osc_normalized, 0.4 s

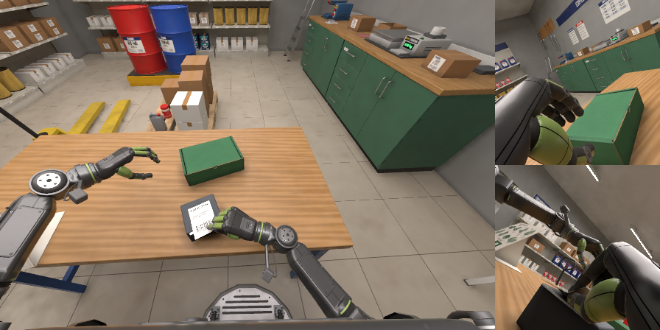R 317 108 892, 22 84 -49, 12 48 87, 0, tips 14 43 123, 17 51 125, 6 45 63, -10 43 56, -22 42 51. L 484 311 984, 34 -54 -77, -69 41 -59, 37, tips 15 -21 124, 21 -74 125, 4 -73 125, -13 -74 122, -27 -75 109. Base. Head -1 48. Camera 100 1 1418, 67 -1 -74, -2 -100 0

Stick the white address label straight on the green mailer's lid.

[0.006, -0.001, 0.383, 0.000, 0.000, 0.000, 1.00, 0.009, 0.001, 0.004, 0.002, -0.006, 0.001, 0.000, 0.000, 0.000, 0.000, 0.000, 0.000, 0.000, 0.000, 0.000, 0.000, 0.000, 0.000, 0.000, 0.000, 0.000, 0.22, 0.000, 0.000, 0.000, 0.000, 0.000, 0.000, 0.000, 0.000, 0.000, 0.000, 0.000, 0.000, 0.000, 0.000, 0.000, 0.000, 0.000, 0.000, 0.000, 0.000]
